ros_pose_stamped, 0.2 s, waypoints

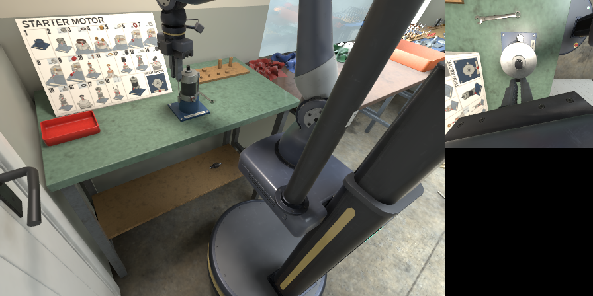R 442 258 1003, 0 0 -100, -94 -35 1, 10. Base. Camera -227 519 1353, 59 -43 -69, -51 -85 9
pose: {position: {x: 0.4421, y: 0.2576, z: 1.0027}, orientation: {x: 0.822, y: -0.570, z: -0.002, w: 0.002}}
gripper: {position: 0.0100}
base: {forward: 0.0000, left: 0.0000, turn_left: 0.000}

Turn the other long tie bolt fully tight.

pose: {position: {x: 0.4450, y: 0.2582, z: 1.0030}, orientation: {x: 0.694, y: -0.720, z: -0.002, w: 0.002}}
gripper: {position: 0.0061}
